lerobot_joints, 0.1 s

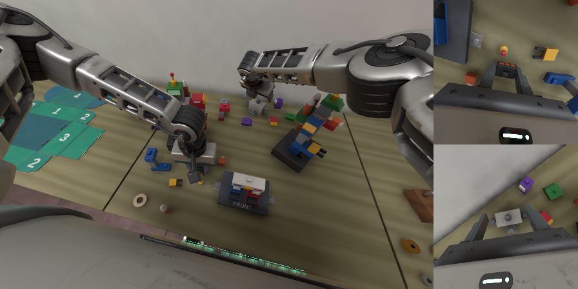R joints 93 -7 -126 45 -103 62 91, 661 -50 82, 55 -28 -79, -46 -89 0, 79. L joints 95 34 -121 126 -104 65 -81, 311 117 23, 0 0 -100, -9 100 0, 39. Torso joints 371. Base. Head 12 54. Camera 112 15 455, 58 12 -81, 21 -98 0
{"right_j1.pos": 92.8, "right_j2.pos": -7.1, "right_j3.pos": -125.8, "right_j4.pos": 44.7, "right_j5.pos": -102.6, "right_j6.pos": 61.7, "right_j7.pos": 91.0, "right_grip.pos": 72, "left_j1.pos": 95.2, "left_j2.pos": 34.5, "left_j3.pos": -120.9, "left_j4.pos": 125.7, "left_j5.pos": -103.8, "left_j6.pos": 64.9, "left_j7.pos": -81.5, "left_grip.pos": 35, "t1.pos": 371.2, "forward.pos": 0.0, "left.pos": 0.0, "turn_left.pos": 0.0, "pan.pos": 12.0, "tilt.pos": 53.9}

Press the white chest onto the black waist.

{"right_j1.pos": 92.8, "right_j2.pos": -7.0, "right_j3.pos": -125.9, "right_j4.pos": 44.8, "right_j5.pos": -102.6, "right_j6.pos": 61.6, "right_j7.pos": 91.0, "right_grip.pos": 72, "left_j1.pos": 99.0, "left_j2.pos": 34.8, "left_j3.pos": -117.8, "left_j4.pos": 127.8, "left_j5.pos": -98.4, "left_j6.pos": 67.6, "left_j7.pos": -82.8, "left_grip.pos": 0, "t1.pos": 371.3, "forward.pos": -0.2, "left.pos": 0.0, "turn_left.pos": 0.0, "pan.pos": 12.0, "tilt.pos": 53.9}
